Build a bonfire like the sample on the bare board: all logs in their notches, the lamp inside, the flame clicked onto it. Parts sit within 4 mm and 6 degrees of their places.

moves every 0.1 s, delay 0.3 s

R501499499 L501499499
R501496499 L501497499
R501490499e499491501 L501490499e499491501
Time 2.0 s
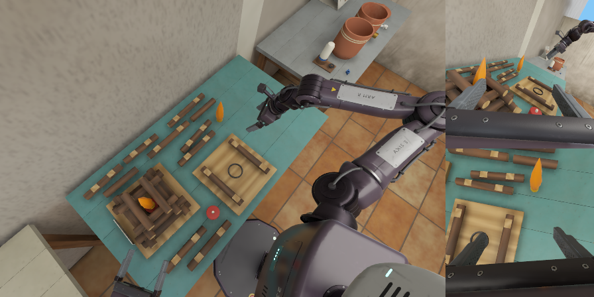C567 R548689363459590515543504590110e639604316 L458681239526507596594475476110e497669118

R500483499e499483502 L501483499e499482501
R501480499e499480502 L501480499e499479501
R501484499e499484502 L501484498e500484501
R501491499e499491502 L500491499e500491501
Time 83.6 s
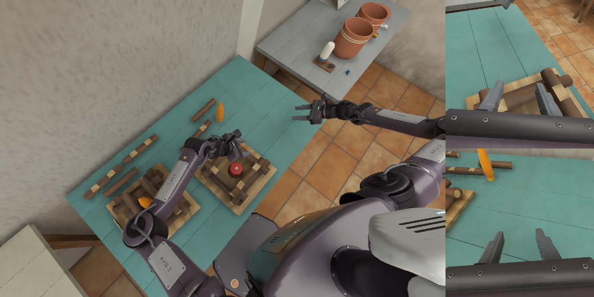C567 R605716389426560531539500592052e672621310 L544710340571564529537500407052e462654253

L499499499
R499499498 L498499498
hold
hold
hold
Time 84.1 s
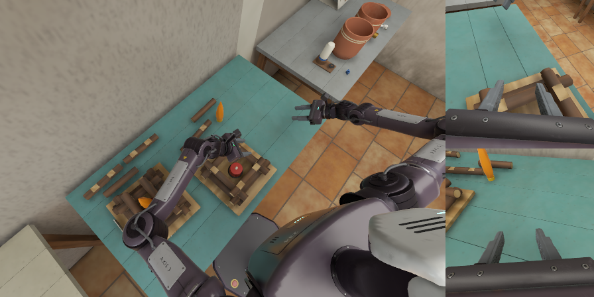C567 R605716389427560531539500592052e672621310 L543710340571564529537500407052e462654253

B500500501
B504497508
B511492520
B520486534
B527481547
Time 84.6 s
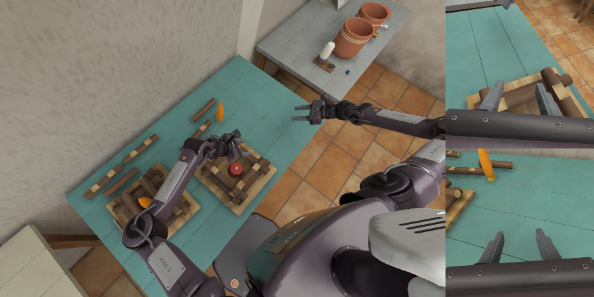C567 R604716389426560531538500592052e672621311 L543710340571564529538500407052e462654252

B534477558
B538475565
B540473570
B541473572
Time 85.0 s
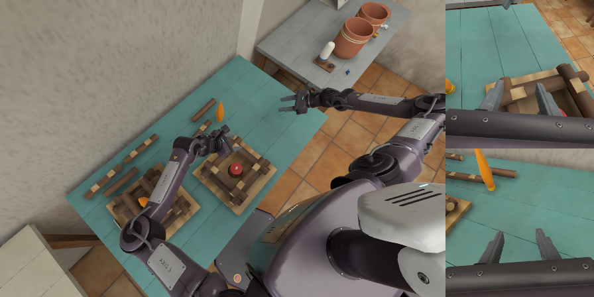C567 R585716404423560522527500596052e663621330 L530710348567564537549500413052e460654252

B540474570
B537476564
B532478557
B527482547
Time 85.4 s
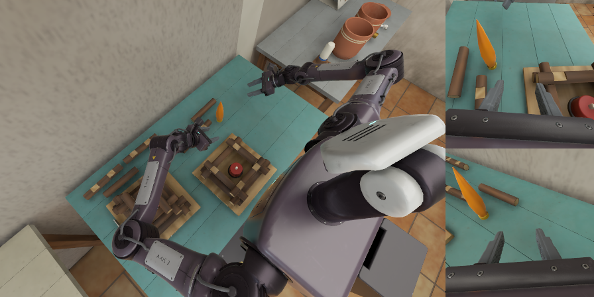C567 R546716424420560504506500600052e639621368 L503710358557564551566500425052e457654248

B519487534
B511492520
B504497508
hold
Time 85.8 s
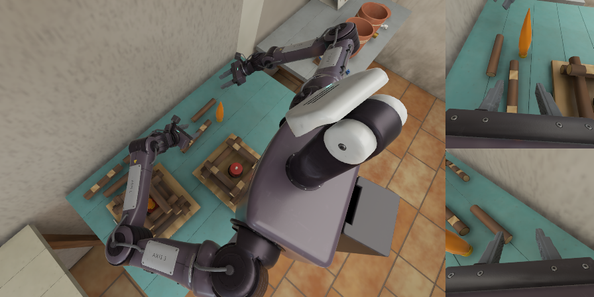C567 R513716434421561491489500599052e612621395 L482711361548564560577500437052e454654245

hold
hold
hold
hold
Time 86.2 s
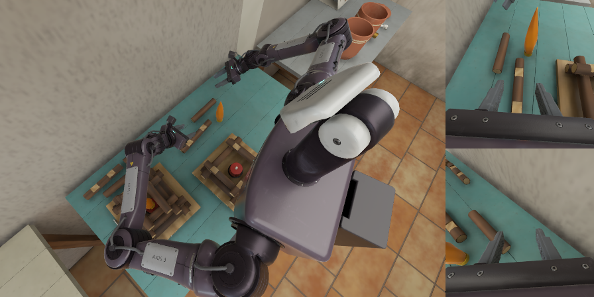C567 R509716434421560490487500599052e606620400 L480710361547564561579501439052e453654244

hold
hold
hold
hold
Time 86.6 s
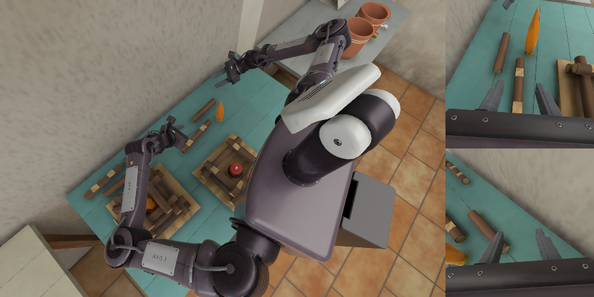C567 R508716434421560490487500599052e606621400 L479711361547564561579500439052e454654244

L501508499
L501518500
L502529500
L503536500
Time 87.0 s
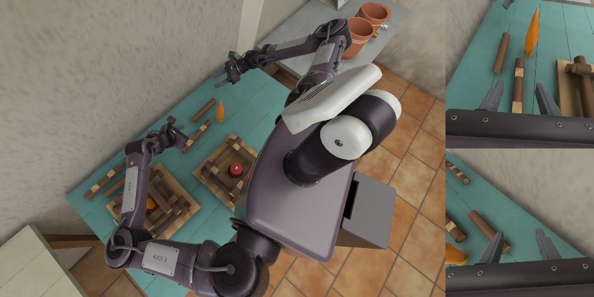C567 R509716434421560490487500599052e606621400 L479711361547564561579501439052e454654244

L503532499
L502521499500499500500
L501510498
hold
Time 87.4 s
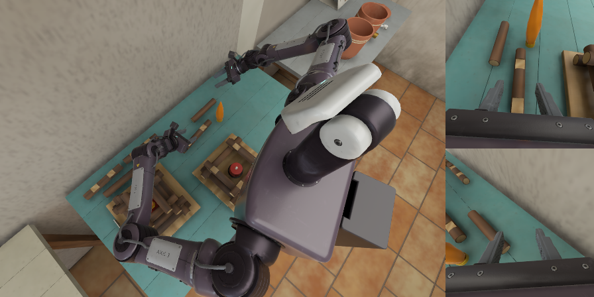C567 R508716434421560490487500599052e606621400 L480725362547564561579500439052e456658247

L500499499
hold
L501500500
L504506504
L508514509
